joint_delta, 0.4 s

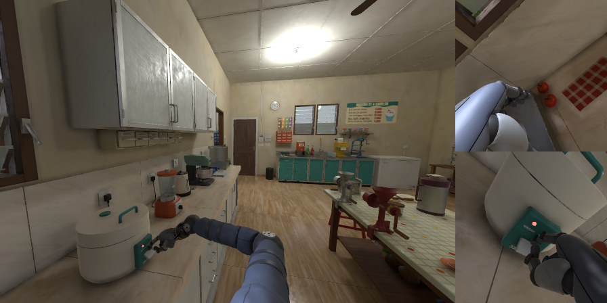R joints -41 72 41 86 84 -37 -9, 469 -653 66, 25 -4 -97, 96 -16 25, 0, tips 33 78 94, 29 112 120, 5 40 64, -10 37 58, -22 38 54. L joints 106 3 -71 67 63 -97 59, 612 -48 347, 0 0 -100, -100 0 0, 96, tips 15 12 123, 21 -106 124, 4 -106 125, -13 -107 122, -28 -104 102. Torso joints 668. Camera 68 -91 593, 19 -98 -11, -98 -19 0

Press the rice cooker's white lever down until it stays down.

R478459664557475355502500t500500500i500498501m500500500r500500500l500500500 L500499500499500500500500
